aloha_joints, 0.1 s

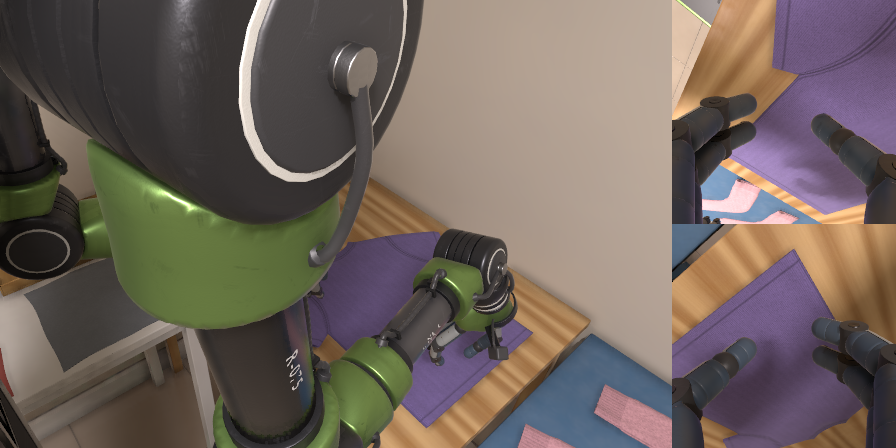R joints -11 0 96 -17 -68 -135, 498 -146 146, -8 17 -98, -86 48 15, 40, tips 0 -29 146, 12 28 147, -12 28 147. L joints -16 -11 106 -18 -68 -123, 427 118 141, -3 -25 -97, 83 54 -17, 40, tips 0 29 145, 12 -28 147, -12 -28 147. Torso joints 816. Base. Camera -9 -394 819, 53 57 -63, 76 -65 5
[-0.282, -0.201, 1.842, -0.319, -1.179, -2.147, 0.31, 0.000, 0.029, 0.145, 0.012, -0.028, 0.147, -0.012, -0.028, 0.147, -0.186, -0.008, 1.671, -0.291, -1.185, -2.353, 0.32, 0.000, -0.029, 0.146, 0.012, 0.028, 0.147, -0.012, 0.028, 0.147, 0.816, 0.000, 0.000, 0.000]

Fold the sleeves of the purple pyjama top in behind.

[-0.312, -0.275, 1.927, -0.346, -1.121, -2.344, 0.31, 0.000, 0.029, 0.145, 0.012, -0.028, 0.147, -0.012, -0.028, 0.147, -0.210, -0.069, 1.750, -0.256, -1.113, -2.559, 0.32, 0.000, -0.029, 0.146, 0.012, 0.029, 0.146, -0.012, 0.029, 0.146, 0.816, 0.000, 0.000, 0.000]
